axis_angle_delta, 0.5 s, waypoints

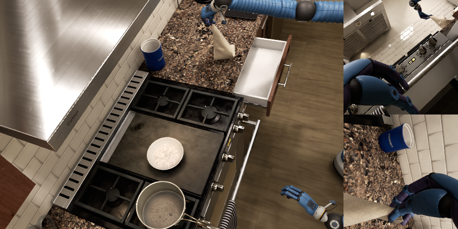R 848 -799 1160, -34 -33 -88, 83 -55 -11, 0, tips 14 36 143, 24 46 143, 6 47 142, -10 42 138. L 904 92 737, 38 -73 -56, -27 50 -83, 37, tips 15 -16 145, 23 -67 142, 6 -67 142, -11 -68 137. Camera 1418 565 2310, -9 -61 -79, -92 36 -17

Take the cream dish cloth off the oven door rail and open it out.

right position: -0.6 -1.4 0.5; rotation: 0.93 -0.37 -0.01 1.3; thumb: 0.3 2.0 -0.3; index: -0.4 -1.2 -0.6; middle: 0.0 -0.6 -0.3; ring: 0.0 0.0 0.0
left position: 0.0 0.0 0.0; rotation: -0.99 -0.03 0.17 0.1; gripper: 3.6; thumb: 0.0 -0.1 0.0; index: 0.0 0.1 0.0; ring: 0.0 0.0 0.0
